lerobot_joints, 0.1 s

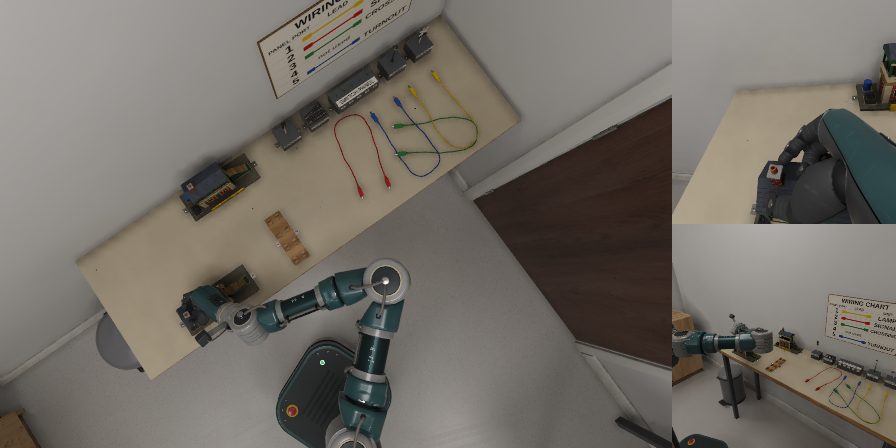R joints 93 74 -104 128 37 -43 126, 530 -162 142, 32 66 -68, 87 -50 -7, 17, tips 15 25 125, 15 69 125, 6 43 73, -10 40 65, -21 39 63. Torso joints 628. Base. Camera 275 -451 1277, 6 -9 -99, -84 -54 0
{"j1.pos": 92.7, "j2.pos": 74.4, "j3.pos": -104.3, "j4.pos": 128.1, "j5.pos": 36.7, "j6.pos": -43.5, "j7.pos": 125.9, "grip.pos": 18, "thumb_x.pos": 15.0, "thumb_y.pos": 24.6, "thumb_z.pos": 124.6, "index_x.pos": 15.2, "index_y.pos": 69.4, "index_z.pos": 125.2, "middle_x.pos": 6.2, "middle_y.pos": 43.3, "middle_z.pos": 73.0, "ring_x.pos": -9.6, "ring_y.pos": 40.4, "ring_z.pos": 64.6, "little_x.pos": -20.9, "little_y.pos": 39.1, "little_z.pos": 62.7, "t1.pos": 628.3, "forward.pos": 0.0, "left.pos": 0.0, "turn_left.pos": 0.0}

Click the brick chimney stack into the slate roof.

{"j1.pos": 92.4, "j2.pos": 74.5, "j3.pos": -104.4, "j4.pos": 128.1, "j5.pos": 36.2, "j6.pos": -43.1, "j7.pos": 126.5, "grip.pos": 18, "thumb_x.pos": 15.1, "thumb_y.pos": 23.7, "thumb_z.pos": 124.7, "index_x.pos": 14.9, "index_y.pos": 68.5, "index_z.pos": 125.1, "middle_x.pos": 5.8, "middle_y.pos": 43.8, "middle_z.pos": 73.9, "ring_x.pos": -9.6, "ring_y.pos": 40.4, "ring_z.pos": 66.2, "little_x.pos": -21.1, "little_y.pos": 39.7, "little_z.pos": 64.2, "t1.pos": 628.1, "forward.pos": 0.0, "left.pos": -0.2, "turn_left.pos": 0.0}
